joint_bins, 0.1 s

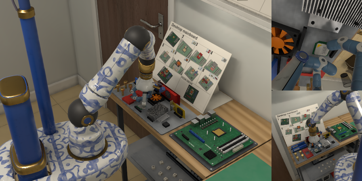R joints -4 41 40 110 -32 46 -124, 396 251 16, -9 -1 -100, -99 -10 9, 42, tips 0 29 103, 25 15 132, -25 15 132. Torso joints 537. Base. Camera -156 -1246 1212, 27 77 -57, 94 -35 -4

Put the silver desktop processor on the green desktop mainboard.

127 129 127 128 127 127 129 76 128 128 128 128 128 128 128 128 128 128 128 128 128
